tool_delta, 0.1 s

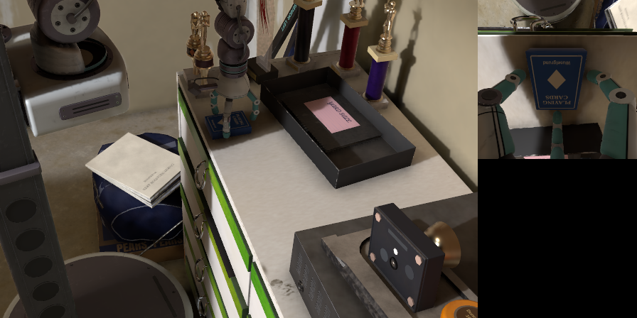R 10 778 1052, 0 100 0, 21 0 98, 88, tips 0 -53 123, 43 25 124, -43 25 124. Camera 801, 2 65 76, 100 -3 0

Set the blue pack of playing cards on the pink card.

R500500505500500500511t500497499i505503500m495503499
